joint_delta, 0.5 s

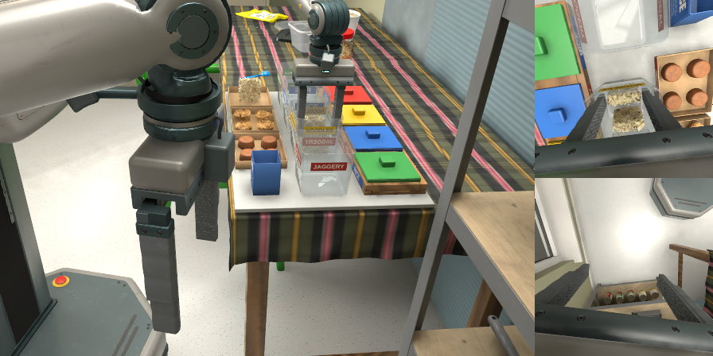R joints 117 65 -103 103 -77 98 -143, 547 -442 245, 0 0 -100, 0 100 0, 128. L joints 103 41 -112 97 -82 75 -21, 635 253 84, 0 0 -100, -96 -27 0, 67. Torso joints 596. Base. Camera 682 -825 607, -12 84 -52, 98 17 4

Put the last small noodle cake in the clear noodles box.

R500500500501500500500500 L569530532519549576486500 B500500500
